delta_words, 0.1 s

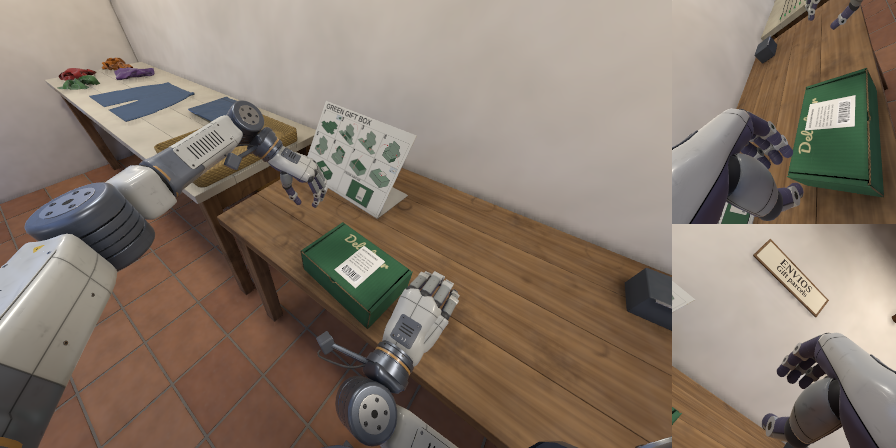R 170 438 255, 59 49 64, 26 -87 43, 44, tips 15 17 124, 21 76 126, 4 76 125, -13 77 122, -28 78 110. L -74 415 501, 13 99 2, -97 12 22, 30, tips 15 -24 124, 21 -69 125, 4 -69 125, -13 -70 122, -27 -72 109. Base. Head -7 45. Camera 640, 0 70 71, 100 0 0

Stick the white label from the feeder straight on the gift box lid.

done
